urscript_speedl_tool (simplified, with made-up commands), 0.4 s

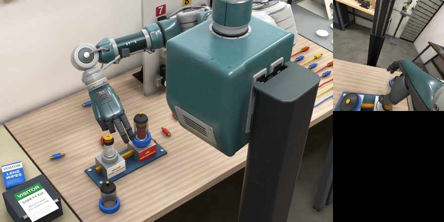R -113 942 1084, 25 96 9, 35 0 -94, 73, tips 15 3 124, 24 91 125, 7 91 125, -10 41 66, -21 39 60. Base. Camera 1136, 0 63 78, 100 -1 0

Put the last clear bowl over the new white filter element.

speedl(in_tool([-0.159, 0.143, 0.026, 0.25, -0.41, -1.50]), a=5)
rq_move(60)
set_thumb([0.000, 0.000, 0.000])
set_index([0.000, 0.000, 0.000])
set_middle([0.000, 0.000, 0.000])
set_ring([0.000, 0.000, 0.000])
set_little([0.000, 0.000, 0.000])
set_base([0.000, 0.000, 0.000])
